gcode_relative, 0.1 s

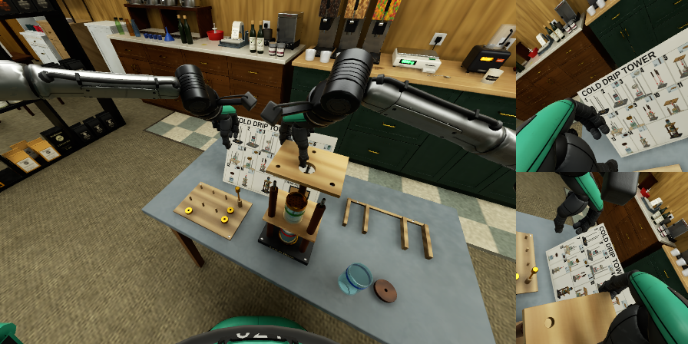R 459 -88 1100, 3 -10 -99, 95 32 -1, 77, tips 15 3 126, 24 96 127, 6 95 126, -10 43 56, -22 42 51. L 559 84 1061, 4 -2 -100, -98 18 -4, 35, tips 15 -22 124, 23 -72 125, 6 -72 125, -10 -40 66, -21 -39 59. Base. Head 0 43. Camera 103 1 1389, 70 0 -72, 0 -100 0

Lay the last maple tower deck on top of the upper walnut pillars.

T1 G91 G1 X0.2 Y1.1 Z-10.5 A0.0 B0.0 C0.0 S62.4
T2 G91 G1 X0.0 Y0.0 Z0.0 A0.0 B0.0 C0.0 S35.4
